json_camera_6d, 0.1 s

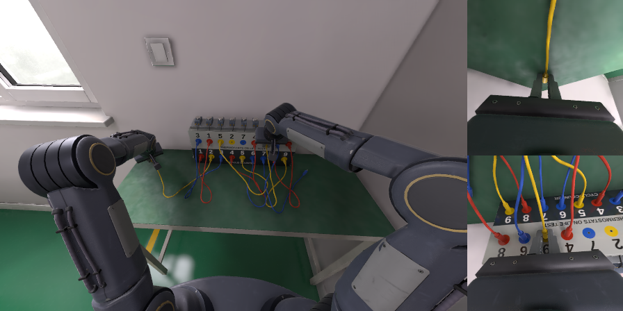R 136 -46 643, 3 24 97, -100 -4 4, 10. L -405 17 765, -34 31 89, -81 39 -44, 11. Base. Camera 1334, 0 -75 -66
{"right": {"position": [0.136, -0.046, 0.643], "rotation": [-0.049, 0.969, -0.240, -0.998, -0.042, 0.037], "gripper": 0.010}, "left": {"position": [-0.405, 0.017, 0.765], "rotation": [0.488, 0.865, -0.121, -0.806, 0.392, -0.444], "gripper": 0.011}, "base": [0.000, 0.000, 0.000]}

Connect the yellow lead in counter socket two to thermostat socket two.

{"right": {"position": [0.135, -0.046, 0.643], "rotation": [-0.049, 0.969, -0.242, -0.998, -0.041, 0.037], "gripper": 0.022}, "left": {"position": [-0.403, 0.007, 0.753], "rotation": [0.488, 0.864, -0.122, -0.806, 0.393, -0.443], "gripper": 0.000}, "base": [0.000, 0.000, 0.000]}
